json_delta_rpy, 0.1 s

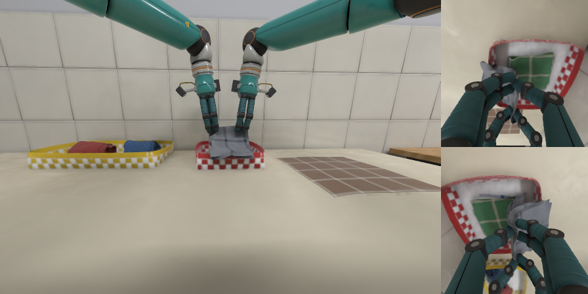R 643 -90 895, 1 15 -99, -100 0 -1, 0, tips 0 -7 144, 12 9 146, -12 8 145. L 642 -3 896, 2 -16 -99, 100 0 2, 0, tips 0 6 143, 12 -7 145, -12 -7 145. Base. Head -3 12. Camera 185 -5 933, 98 -5 -21, -5 -100 0

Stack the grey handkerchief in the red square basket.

{"right": {"position": {"x": 6.8, "y": -0.2, "z": -4.7}, "rotation": {"roll": 0.0, "pitch": -0.2, "yaw": 0.0}}, "left": {"position": {"x": 7.0, "y": -0.3, "z": -4.2}, "rotation": {"roll": 0.0, "pitch": -0.3, "yaw": 0.0}}}
